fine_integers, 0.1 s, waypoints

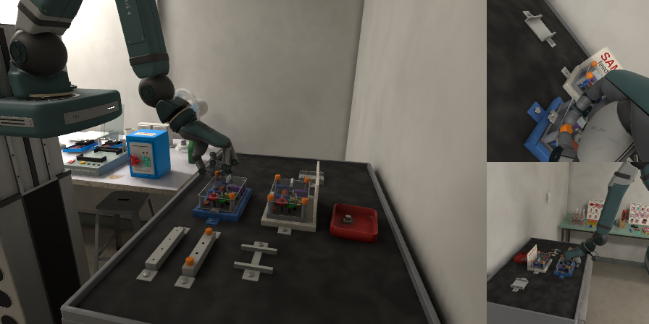R 506 -23 41, 12 -10 -99, 99 5 11, 3, tips 17 34 106, 19 58 108, 6 44 63. Base. Camera 711 -655 315, -21 92 -33, 97 23 1
50575,-2284,4093,20644,21589,109,268,1750,3379,10616,1869,5847,10803,601,4447,6270,0,0,0

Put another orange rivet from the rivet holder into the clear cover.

50617,-2346,4069,20632,21613,127,573,1752,3140,10597,1853,6007,10788,602,4457,6272,-1,0,-4
